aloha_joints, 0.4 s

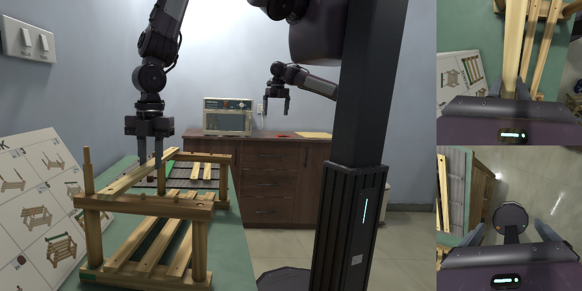R joints 3 0 -36 111 5 -114 32, 375 -13 282, 0 0 -100, 0 -100 0, 110. L joints 35 110 -132 88 6 18 -132, -44 639 188, 0 0 -100, -50 -87 0, 29. Torso joints 925. Base. Camera -670 709 367, 91 -37 -21, -37 -93 3
[0.602, 1.925, -2.299, 1.539, 0.098, 0.316, -2.299, 0.27, 0.048, 0.003, -0.634, 1.943, 0.079, -1.982, 0.561, 1.00, 0.925, 0.000, 0.000, 0.000]

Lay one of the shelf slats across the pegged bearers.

[0.603, 1.922, -2.299, 1.537, 0.097, 0.316, -2.298, 0.38, 0.048, 0.003, -0.634, 1.943, 0.079, -1.982, 0.561, 1.00, 0.925, 0.000, 0.000, 0.000]
